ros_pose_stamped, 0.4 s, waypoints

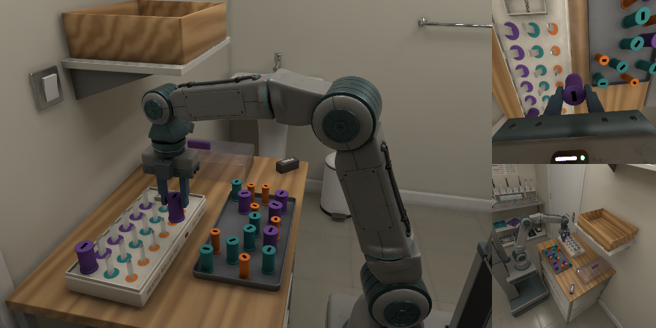R 536 -68 982, -1 0 -100, -100 2 1, 37. Base. Camera 234 599 1450, 18 -87 -46, -98 -21 1
pose: {position: {x: 0.5364, y: -0.0677, z: 0.9816}, orientation: {x: 0.701, y: -0.713, z: -0.005, w: 0.003}}
gripper: {position: 0.0368}
base: {forward: 0.0000, left: 0.0000, turn_left: 0.000}

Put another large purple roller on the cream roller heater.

pose: {position: {x: 0.6851, y: 0.0100, z: 0.9759}, orientation: {x: 0.659, y: -0.752, z: -0.004, w: 0.002}}
gripper: {position: 0.0309}
